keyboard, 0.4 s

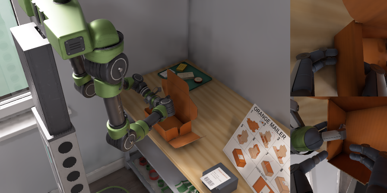R -18 1215 1474, -12 83 55, 56 51 -65, 48, tips 0 -33 130, 12 32 131, -12 32 130. L 27 1281 1536, 56 81 -17, 31 -39 -87, 9, tips 0 15 128, 12 -10 129, -12 -11 129. Base. Camera 1296, -4 60 80, 100 6 0

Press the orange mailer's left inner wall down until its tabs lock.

R> a1 f1 w1 L> x9
